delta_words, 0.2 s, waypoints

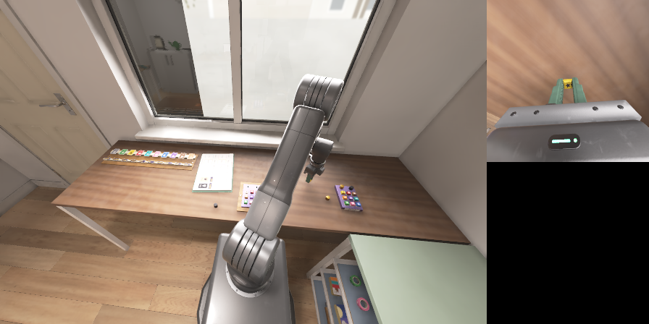R 362 693 573, 0 100 0, 75 -1 66, 17. Base. Camera 739, 0 70 71, 100 0 0

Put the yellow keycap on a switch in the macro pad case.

R left 37 up 17 near 8 cw 15 close 17 B500500500
